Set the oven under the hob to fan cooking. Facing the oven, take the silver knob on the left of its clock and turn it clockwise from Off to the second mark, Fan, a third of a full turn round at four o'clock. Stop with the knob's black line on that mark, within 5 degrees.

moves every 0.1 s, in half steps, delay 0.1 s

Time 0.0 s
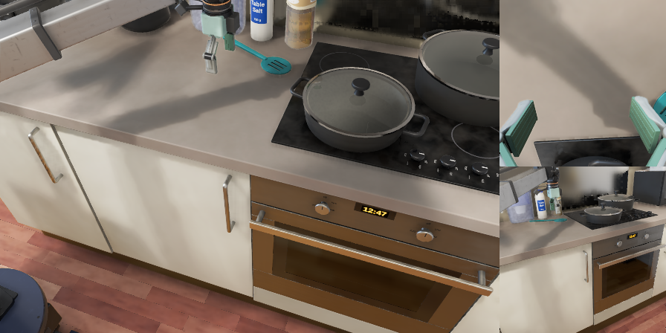C547 R476645475500600500537500593096e453593465

hold
R501496494502500500500
R502490481507500497500
R507480460513500495500
R511470439521500492500
R519466417526500489500
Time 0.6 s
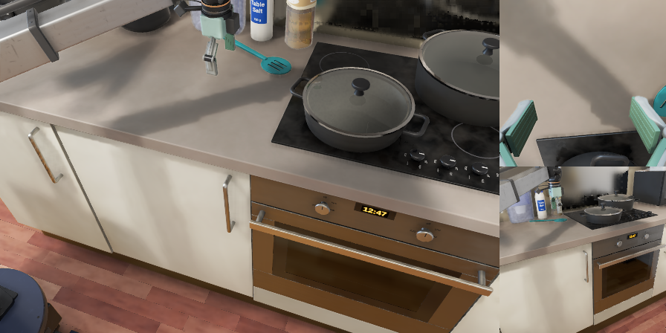C547 R476643470502600505537494593096e453591460

R525468395534500487500
R530478382538498487500
R533492375540498484500
R535506377540500484500
R536518379538500485500
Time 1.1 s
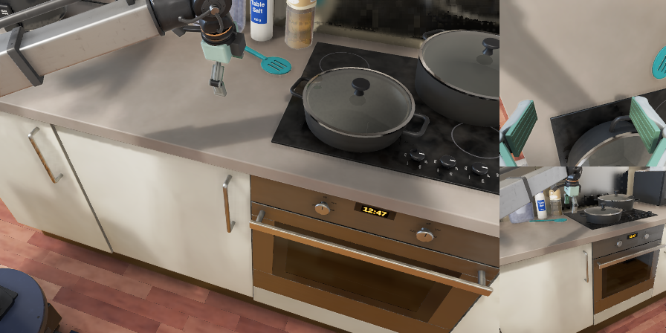C547 R483637446512594532534466588096e452589427

R540530380538500485500
R541540384538500485500
R542550388540500484500
R545556394540500484460
R545564398540500484500
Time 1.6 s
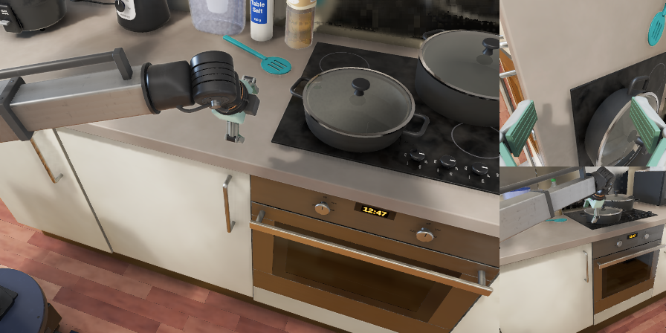C547 R493647417523576561527435570096e455607383

R546570401538500485500
R547576405538500485500
R548578409538500485500
R551584415540500484500
R552588421540498484500
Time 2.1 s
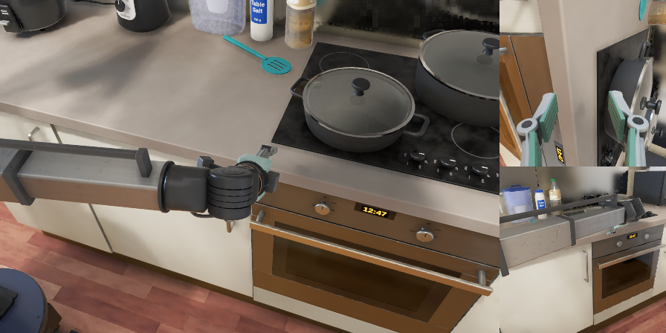C547 R503662398529553579519415550056e460629359

R555592428538498485500
R557594434538500485500
R563598445538500487500
R567600458540500486500
R569590478536500487500
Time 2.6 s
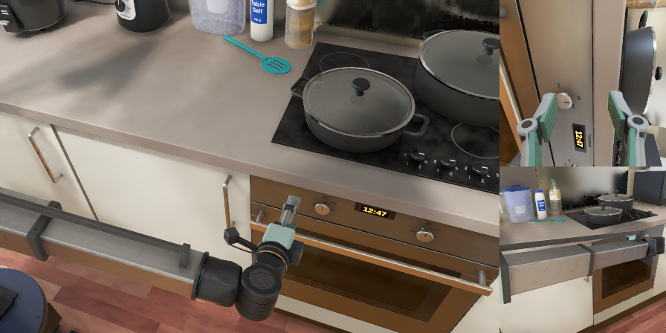C547 R516683383533523592508403521056e471662338

R563574500530500488500
R552550516523500492500
R537530523517500493500
R520514519
hold
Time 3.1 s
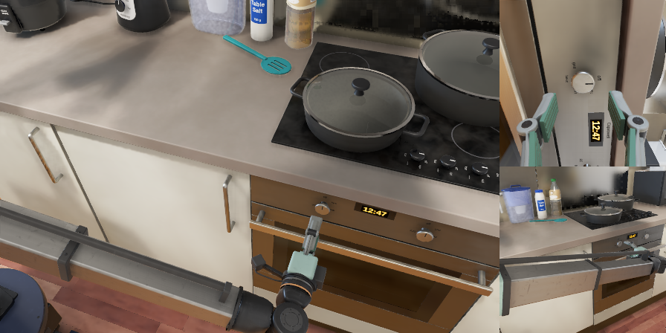C547 R528697384534500594500400500056e486690336

R503500504
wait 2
R500498502
R504498511
R509500525
R514500540
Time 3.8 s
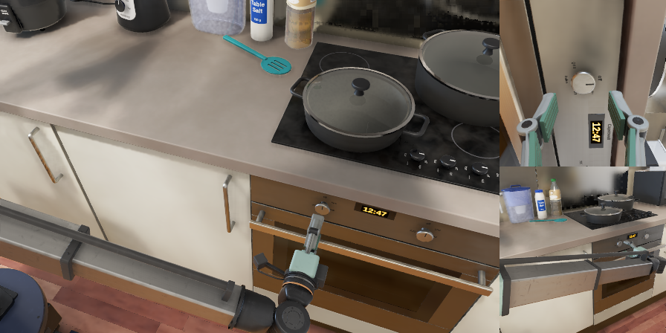C547 R529697385534500594500400500056e486690337

R517500548
R517498546502500500500
R515498538
R512500528
R508500521500500500460
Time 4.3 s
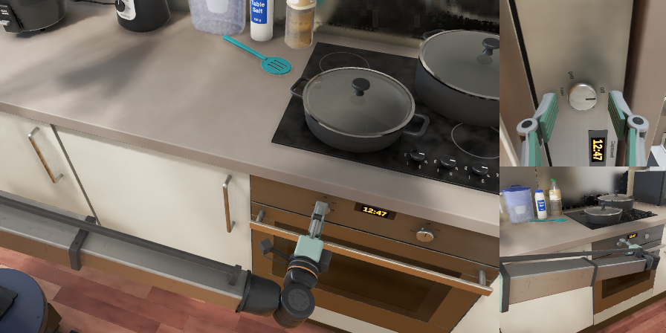C547 R532697395534500594500400500056e489690346

R504500511500500500460
R501500506500500500460
R500500502500500500460
R500500500500500500463
hold
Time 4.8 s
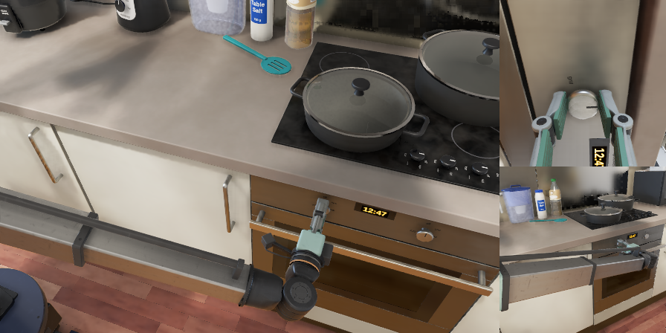C547 R533697397534500594500400500035e490690348

hold
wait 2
R500500500505500515500
R500500500513500536500
R500500500523500565500
R500500500532500590500
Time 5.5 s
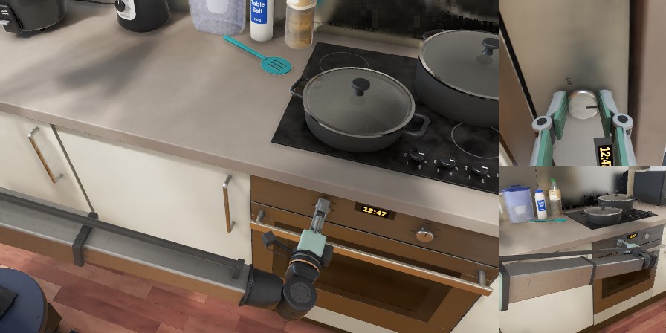C547 R533697397534500594513401495035e490690348

R500500500539500607500
R500500500543498616500
R500500500544498622500
R500502500544498624500
R498502500544498624500
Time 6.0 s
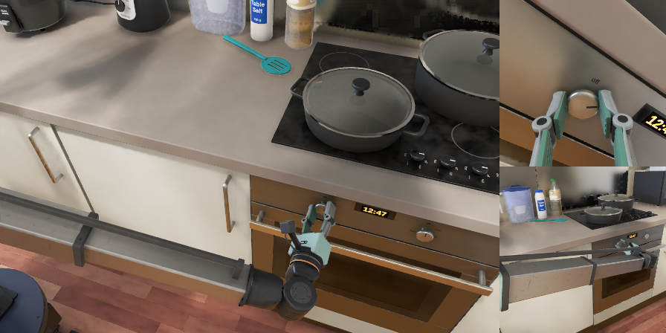C547 R533696397534499594581450470035e490690348

R498502500544498620500
R498502500539498609500
R498502500532498592500
R496502501523498567500
R496502501517498544500
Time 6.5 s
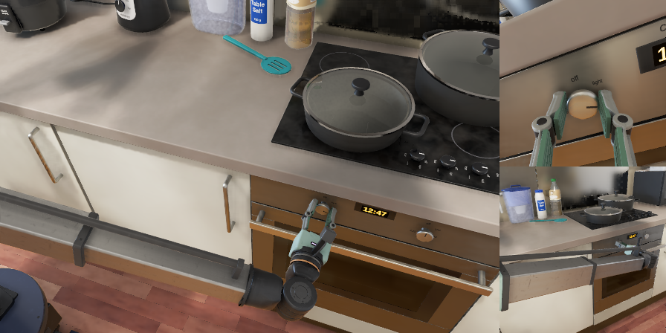C547 R534696397535500594588536468035e490690348

R496502503508498523500
hold
R496502503500498502500
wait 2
R496502501500498500531
R496502499
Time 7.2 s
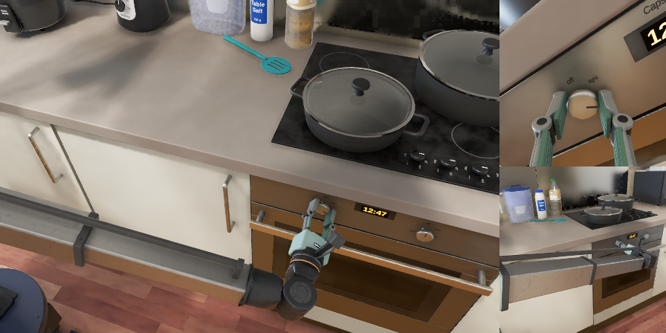C547 R534696397535500594581550470035e490690348

hold
R495500495
R496500489
R492500477
R485500456
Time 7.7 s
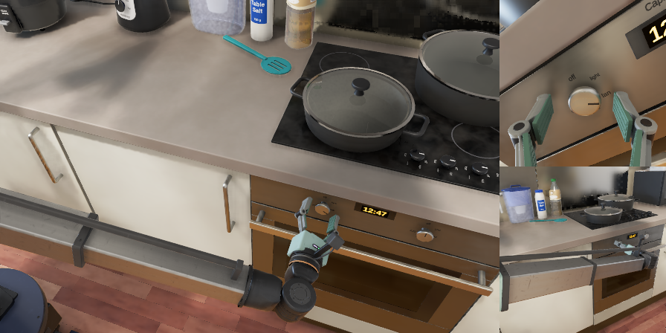C547 R533697397534500594581551471066e490690347

R477500433
R470500416
R466500411
R471500424
R479500443
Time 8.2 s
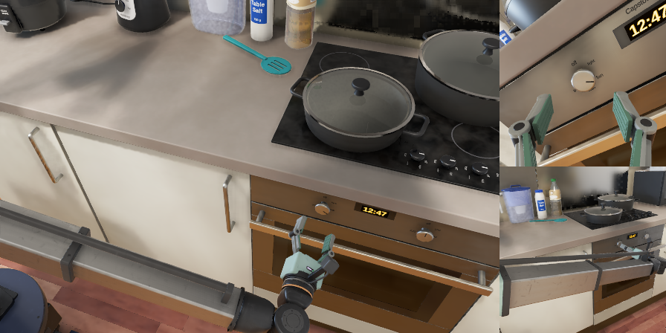C547 R528697382534500594581550471066e485690334

R490500469
R495500487
hold
hold
hold
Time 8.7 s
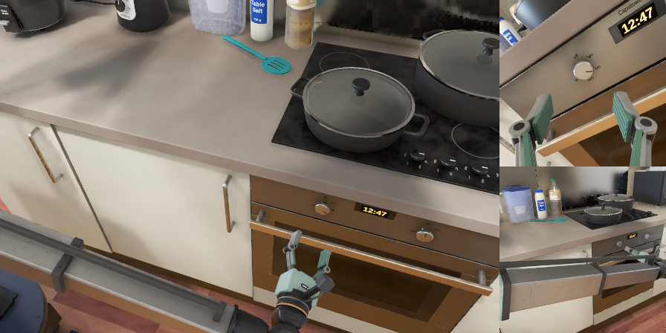C547 R525697374534500594581550471066e482690327

hold
hold
hold
hold
hold
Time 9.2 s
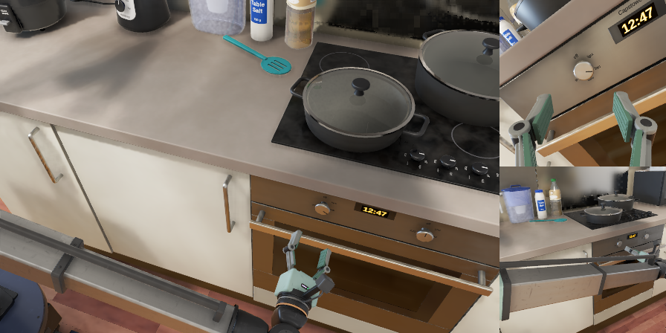C547 R525697374534500594581550471066e482690327

hold
hold
hold
hold
hold
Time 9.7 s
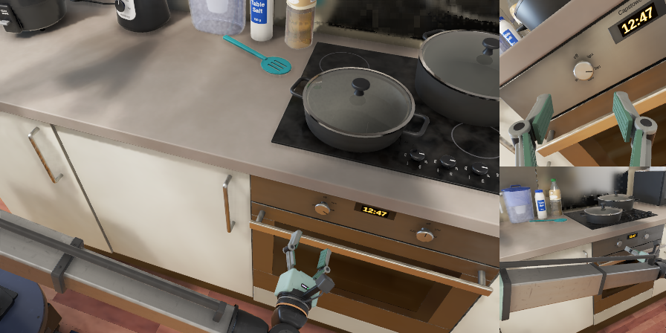C547 R525697374534500594581550471066e482690327

done
